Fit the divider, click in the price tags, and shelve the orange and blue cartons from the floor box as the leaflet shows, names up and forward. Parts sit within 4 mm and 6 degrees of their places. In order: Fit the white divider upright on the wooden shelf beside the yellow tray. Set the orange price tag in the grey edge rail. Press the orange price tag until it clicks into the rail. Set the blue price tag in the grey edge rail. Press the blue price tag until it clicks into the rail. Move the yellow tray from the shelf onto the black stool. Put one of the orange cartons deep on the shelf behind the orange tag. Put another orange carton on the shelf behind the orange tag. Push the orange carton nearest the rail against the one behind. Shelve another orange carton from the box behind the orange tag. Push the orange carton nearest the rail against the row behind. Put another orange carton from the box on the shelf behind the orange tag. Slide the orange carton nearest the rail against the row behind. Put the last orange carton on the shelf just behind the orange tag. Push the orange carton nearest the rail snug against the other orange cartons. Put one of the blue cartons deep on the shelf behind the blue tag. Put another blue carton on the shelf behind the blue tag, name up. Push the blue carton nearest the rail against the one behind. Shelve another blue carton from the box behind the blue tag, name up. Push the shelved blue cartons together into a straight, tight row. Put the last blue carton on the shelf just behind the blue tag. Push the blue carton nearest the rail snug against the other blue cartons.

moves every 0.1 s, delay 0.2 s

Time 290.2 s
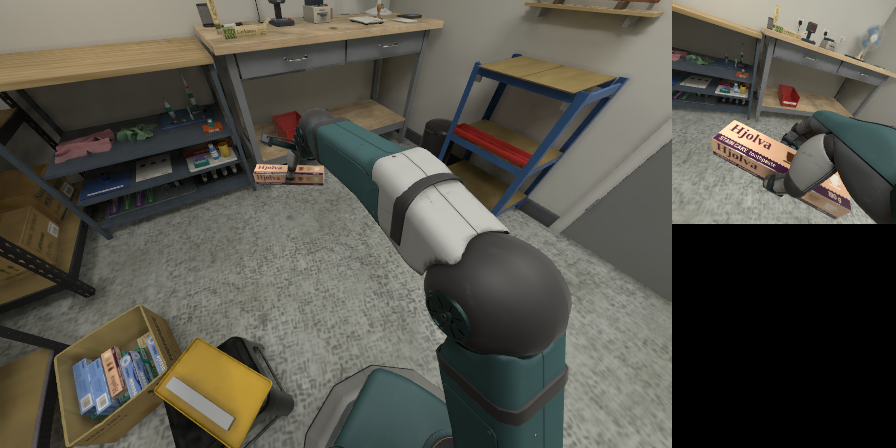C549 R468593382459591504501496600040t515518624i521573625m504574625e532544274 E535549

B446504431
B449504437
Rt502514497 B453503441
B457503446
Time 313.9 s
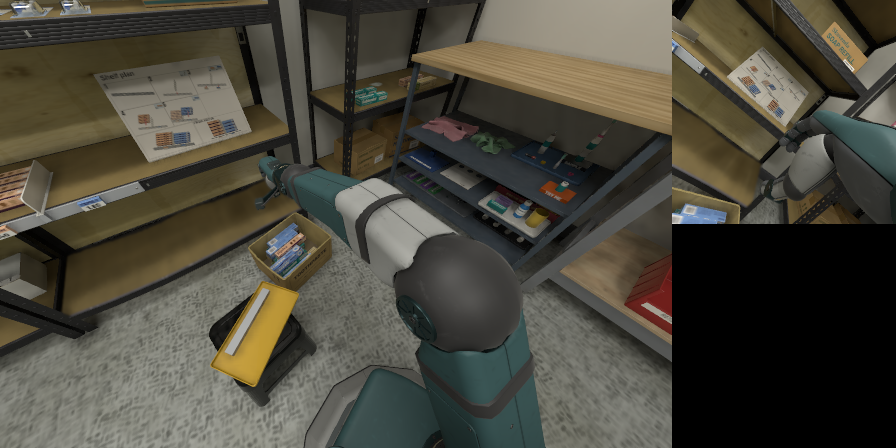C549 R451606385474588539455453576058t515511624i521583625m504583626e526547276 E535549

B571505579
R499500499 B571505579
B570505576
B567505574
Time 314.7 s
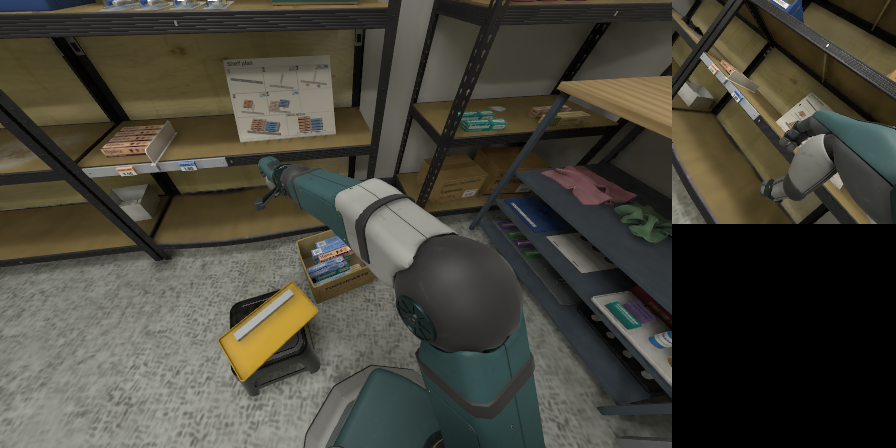C549 R451606385474588539455453576058t515511624i521583625m504583626e525547273 E535549

B544503547
B537502539
R500499500 B530502531
R501499500 B523501522
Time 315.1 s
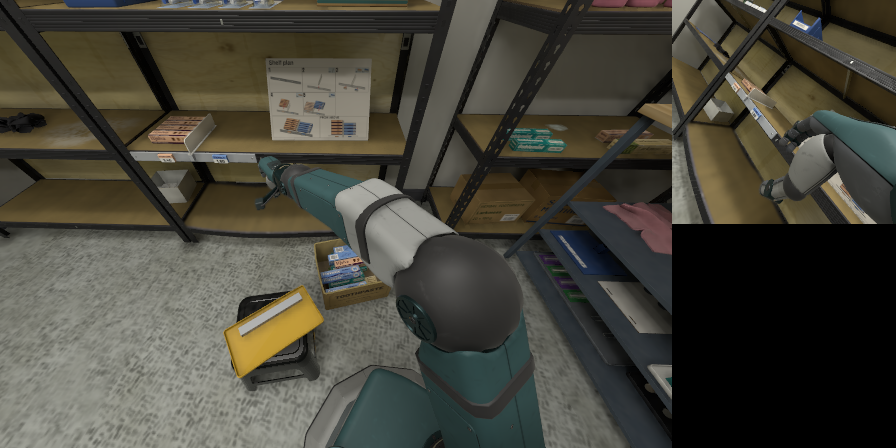C549 R451606385474588539455453576058t515511624i521583625m504583626e526547274 E535549

B516501514
R502500501 B508501506
hold
hold
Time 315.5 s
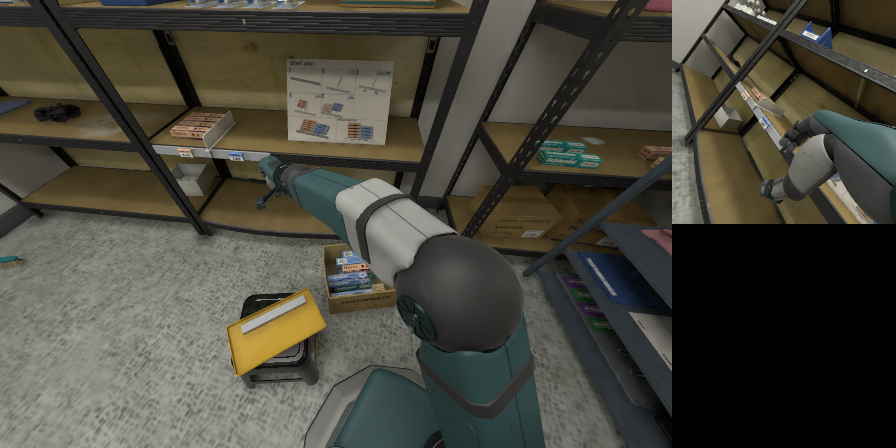C549 R451606385474588539455453576058t515511624i521583625m504583626e526547273 E535549

hold
hold
hold
hold
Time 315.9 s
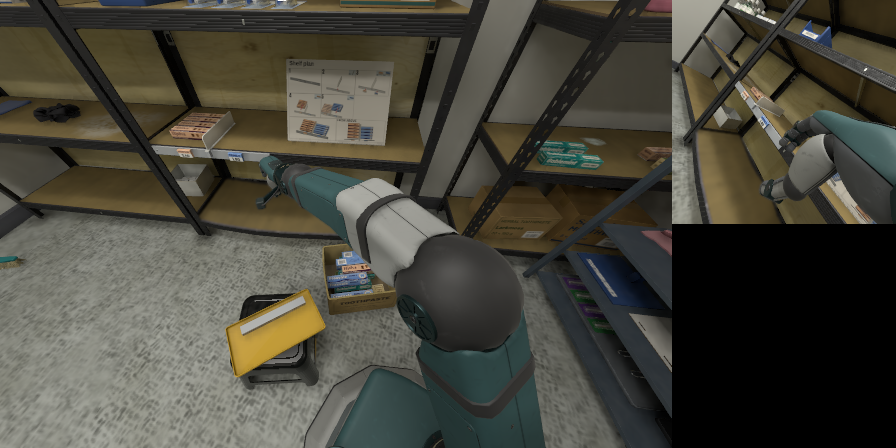C549 R451606385474588539455453576058t515511624i521583625m504583626e526547273 E535549

hold
hold
R501502500500500500500 B500500500
R508512501499501499500
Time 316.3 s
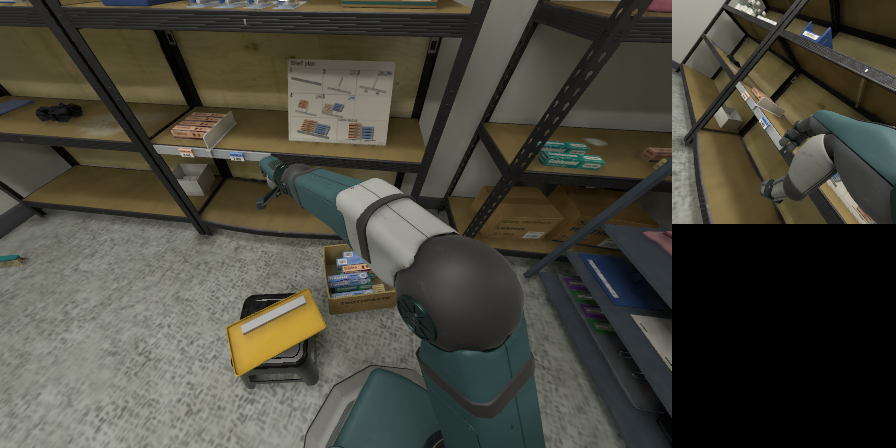C549 R451606385474588539455453576058t515511624i521583625m504583626e526547273 E535549

R516524503498502499500
R523535504498503499500
R526541504498504498500
R528543505497504498500
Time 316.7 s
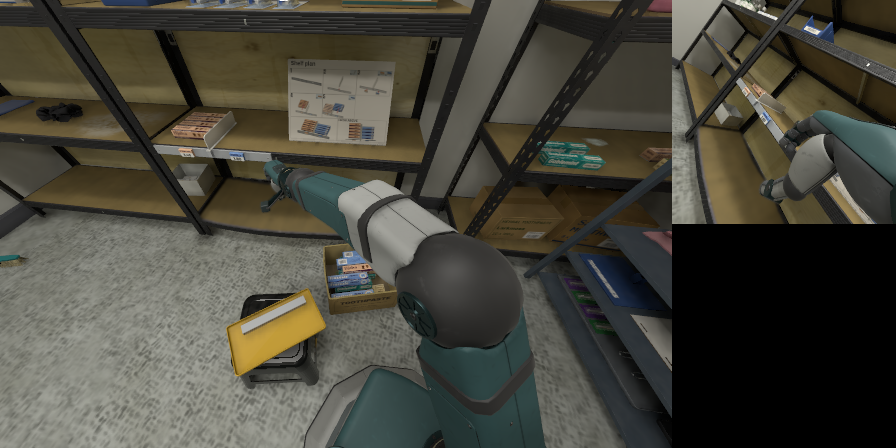C549 R457615386476589538457455578058t515511624i521583625m504583626e527548275 E535549

R529543505497504498500
R529544505497504498500
R529543505497504498500
R529544505497504498500
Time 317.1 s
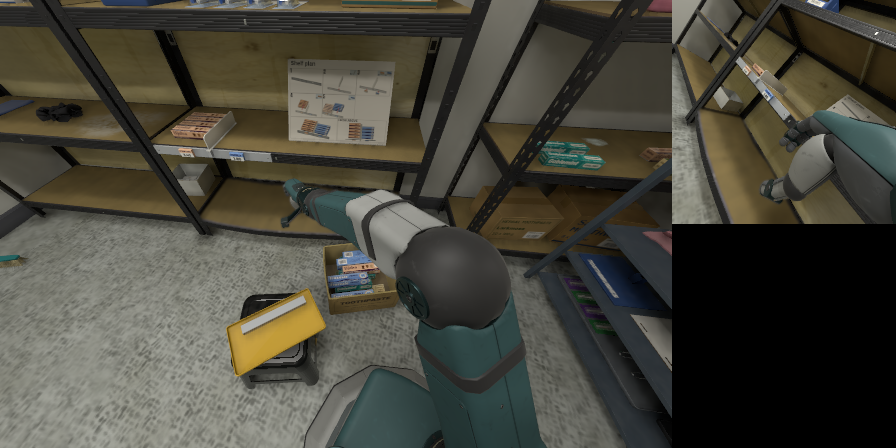C549 R468631388481591536460459582058t515511624i521583625m504583626e528551280 E535549

R529543505497504498500
R529543505496504498500
R529543505496505498500
R529543505497505498500
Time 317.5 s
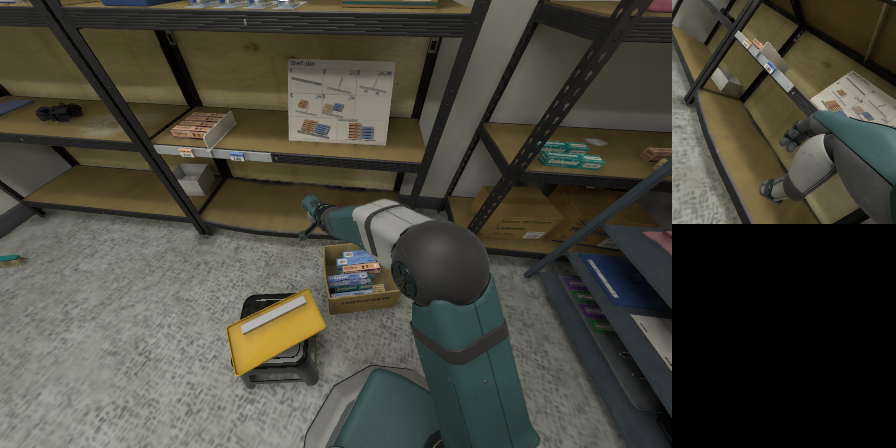C549 R480650390485593533464464586058t515511624i521583625m504583626e529557287 E535549

R529544505497504498500
R529544505497504498500
R529543505497505499500
R530542506497505499500
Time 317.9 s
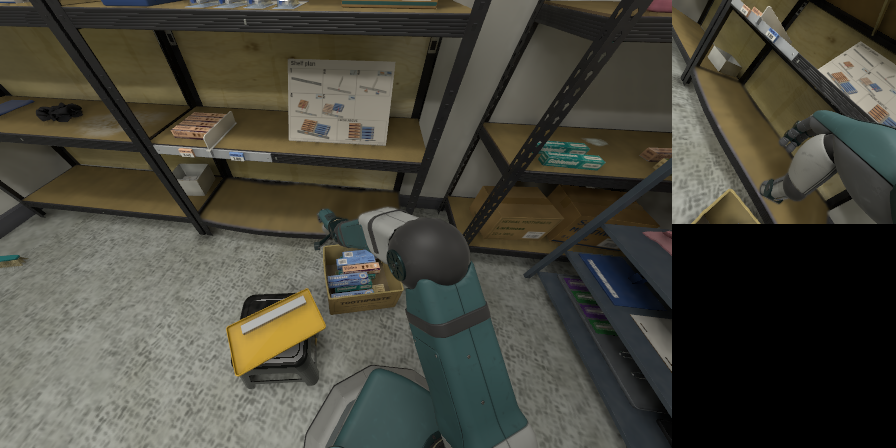C549 R494672392490595528469470590058t515511624i521583625m504583626e530565295 E535549

R530543505497504498500
R529544505497504498500
R529543505497505499500
R529544505497505499500
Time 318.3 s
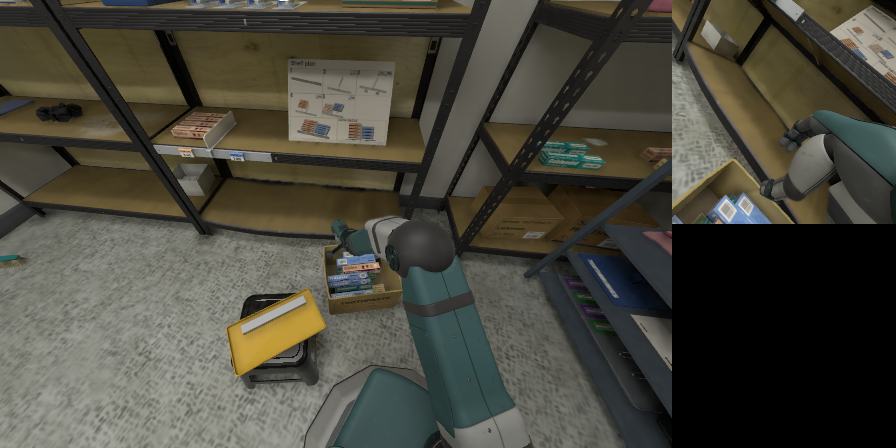C549 R504688393494597525474474593058t515511624i521583625m504583626e533576304 E535549

R529543505497505499500
R529543505497505499500
R530543505497505499500
R529543505497504499500
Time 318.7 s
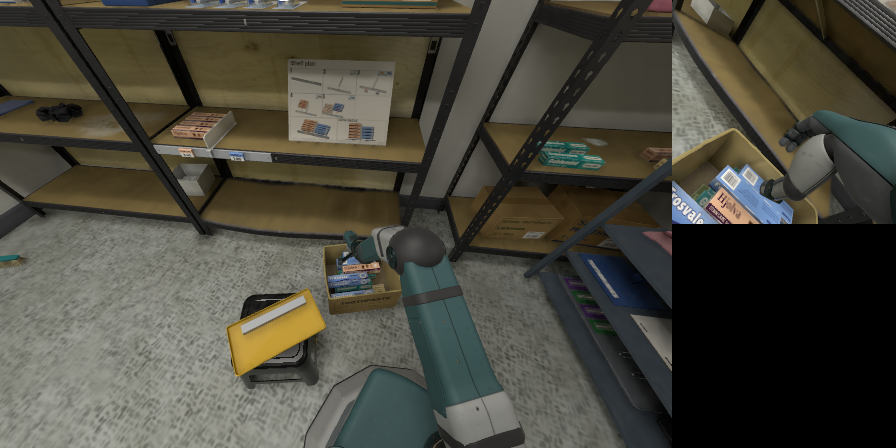C549 R517707395497598520481480596058t515511624i521583625m504583626e538590310 E535549

R528541505497504499500
R525535504497504499500
R519528503498503500500
R511515502
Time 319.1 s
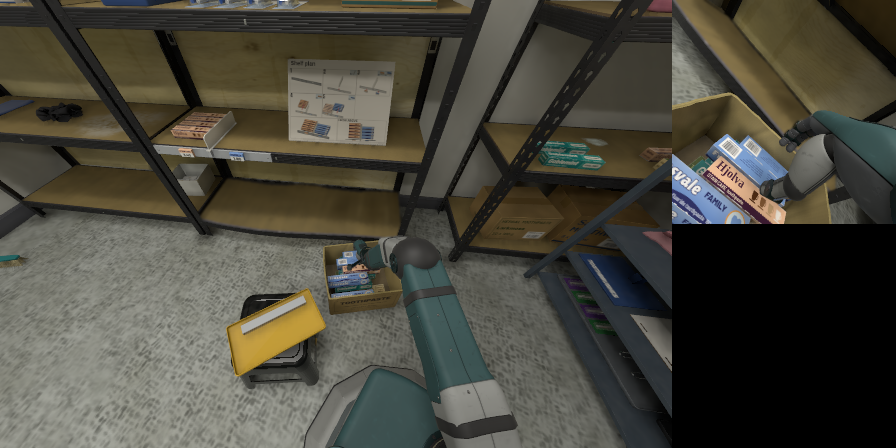C549 R529725397499599515487485598058t515511624i521583625m504583626e543605315 E535549

hold
R501499500500500500500
hold
hold
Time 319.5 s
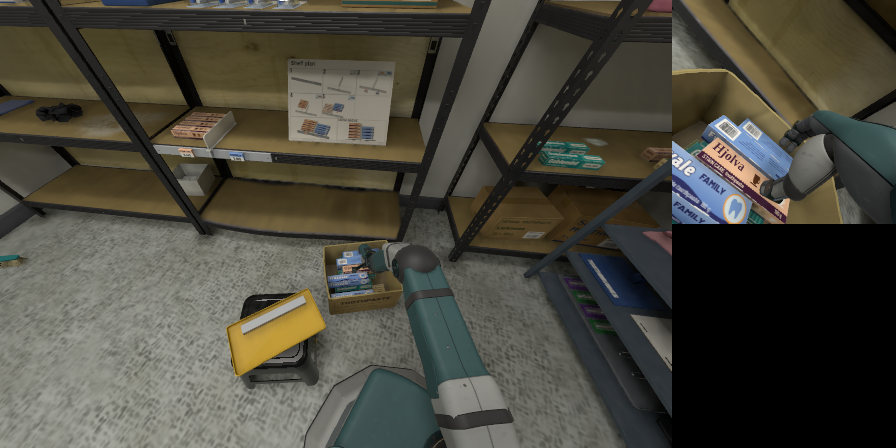C549 R532731398500599514489486598058t515511624i521583625m504583626e544608315 E535549

R513507501500500498500t500501500i500499500m500499500
R526515502501500496500t500505500i500497500m500498500
R535521503501501495500t500501500i500499500m500499500
R539522504501501495500m500499500
R540523504501501495500t500499500
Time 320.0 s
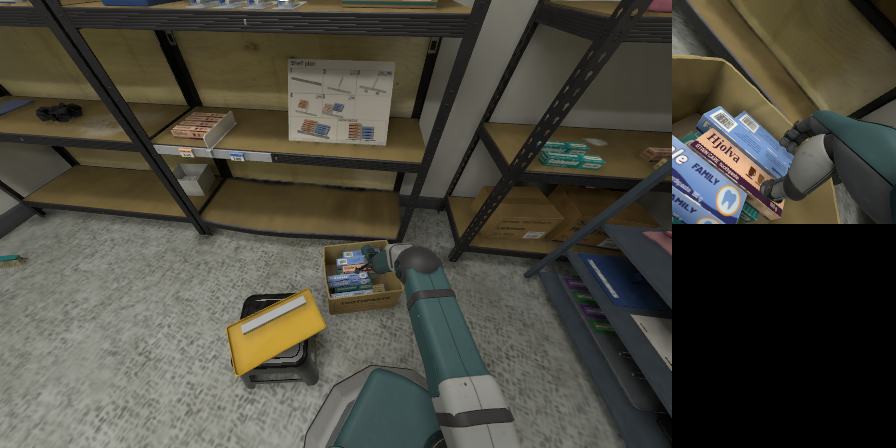C549 R540735398503599514489486598054t515513624i521581625m504582626e548614316 E535549

R537522504502501495500
R527522503501501496500
R516521501
R507521500
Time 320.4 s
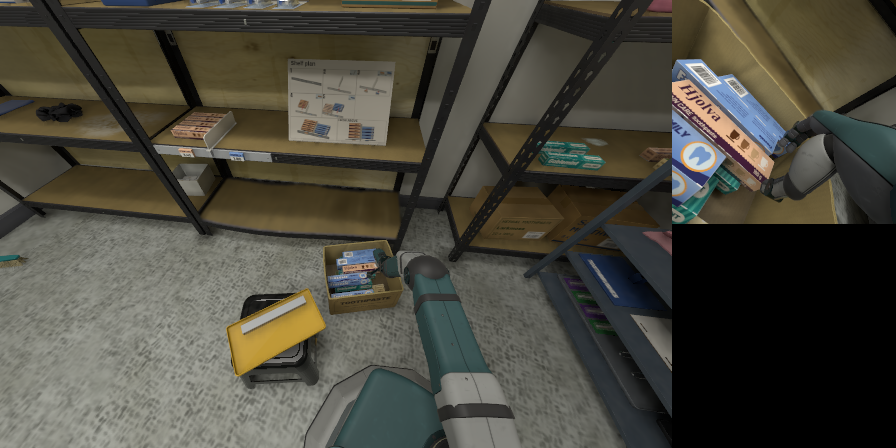C549 R556745400511598516490485598055t515512624i521582625m504582626e555624316 E535549

R501520500
R494513499501500501500
R487505499501500502500
R484501499500499502500
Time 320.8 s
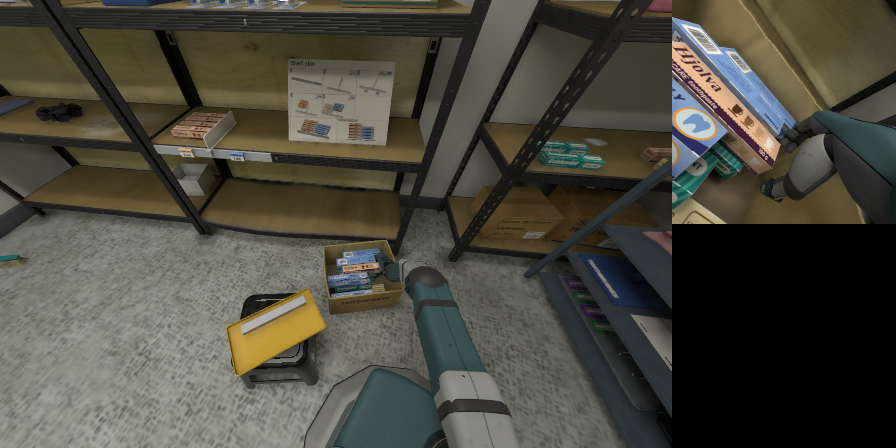C549 R557754400511598516490485598055t515512624i521582625m504582626e556633314 E535549

R482500498500499502500
R482500498500499502500
R482500498499500503500
R482500498499500503500i501500500
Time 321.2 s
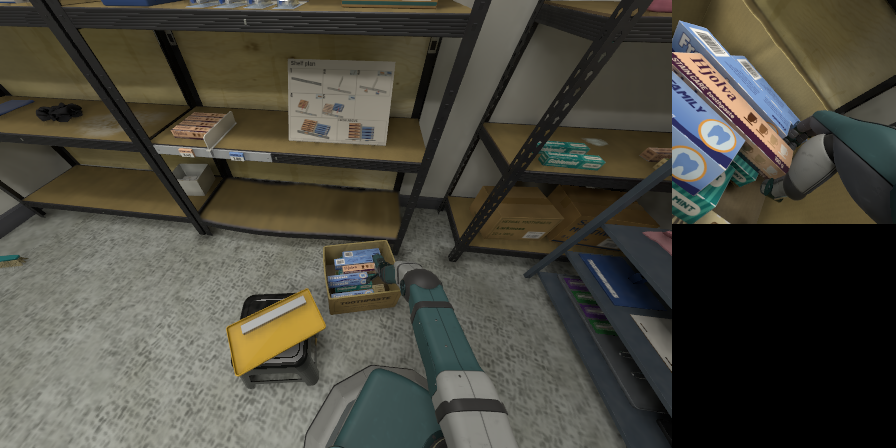C549 R551754400509598516490485598055t515512624i521582625m504582626e552633314 E535549

R483500498500499502500
R490500499
R496500500500500501500
hold
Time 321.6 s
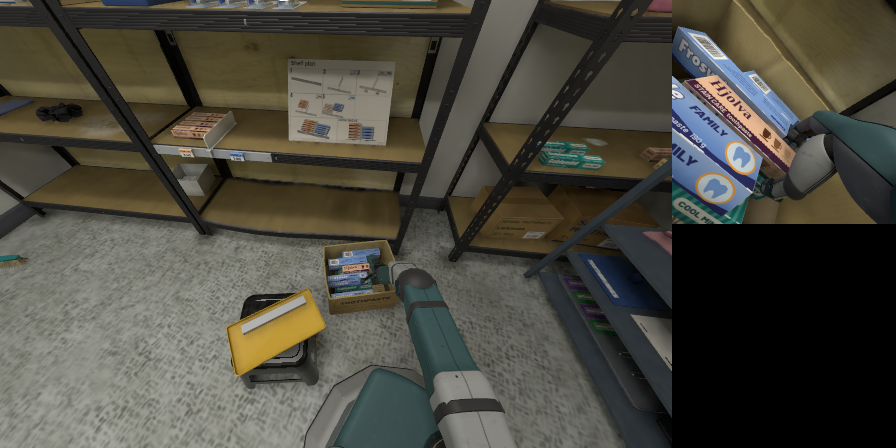C549 R544754399505599516490485598055t515512624i521582625m504582626e549633314 E535549

Rt500505500i500495500m500495500
hold
Ri500495500m500495500
Rt500504500i500495500m500494500
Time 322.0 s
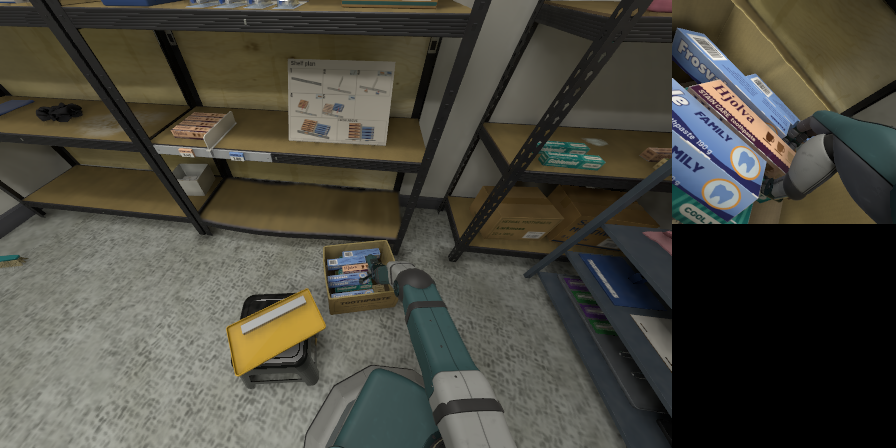C549 R543754399505599516490485598048t515515625i521579625m504578626e549633314 E535549

Rt500504500i500495500m500499500
Rt500504500i500495500
Rt500503499i500499500m500498499
Rt500508499i500496499m500496499
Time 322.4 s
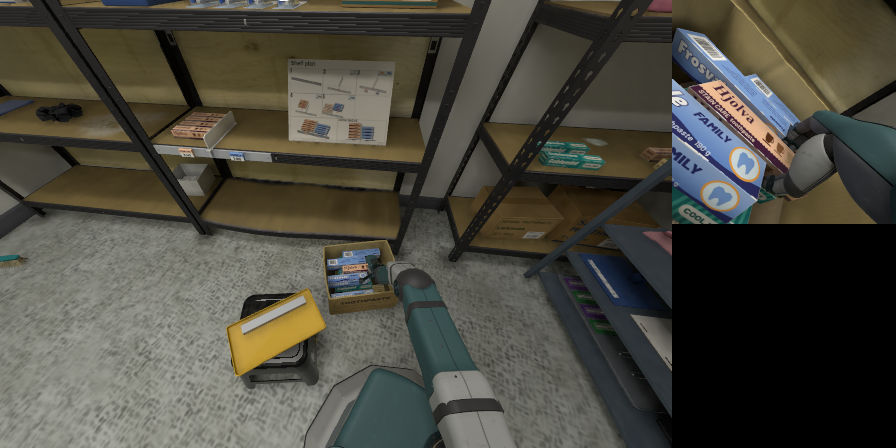C549 R543754399505599516490485598043t515518625i521575626m504576626e549633314 E535549

Rt501513498i500492499m500494499
hold
Rt501513498i500491499m500494499
hold
Rt501511498i500493499m500495499
Rt500509499i500494499m500496499
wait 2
R507500500500500499500t500510498
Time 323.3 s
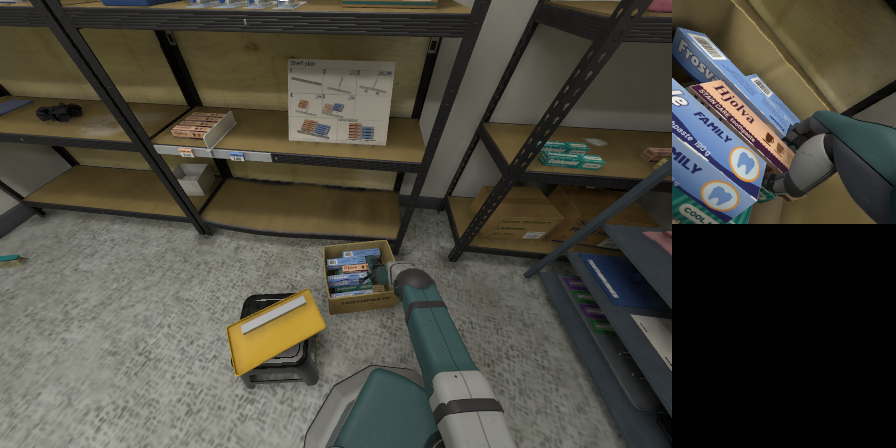C549 R543754399505599515490485598041t515518625i521574626m504574626e549633314 E535549

R514500501500500498500
R517500501500500497500
R518500502
R518500502501501498500
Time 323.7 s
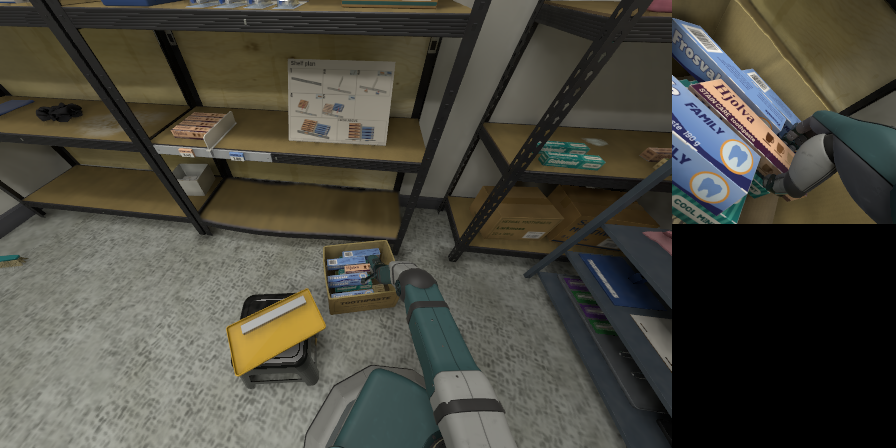C549 R548754399507599515490485598041t515518624i521574626m504574626e551633314 E535549

R516500501501500498500t500508499i499496499m500497499
R511500501500500498500t500503500i500499500m500499500
Rt500499500i500501500m500501500
Rt500497500i500503500m500503500
